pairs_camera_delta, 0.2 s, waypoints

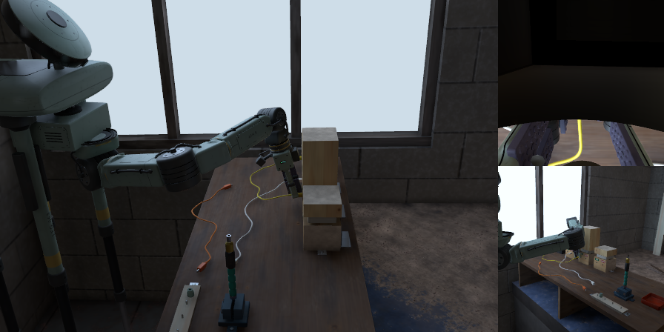R 142 77 1539, 31 88 37, -7 41 -91, 20. Base. Camera 768, -5 -91 -41

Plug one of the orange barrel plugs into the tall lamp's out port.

position x=-10 y=-11 z=-5 rotation rx=+0.1 ry=+2.7 rz=+1.2 grip=+10 | base forward=+0 left=+0 turn_left=+0.0
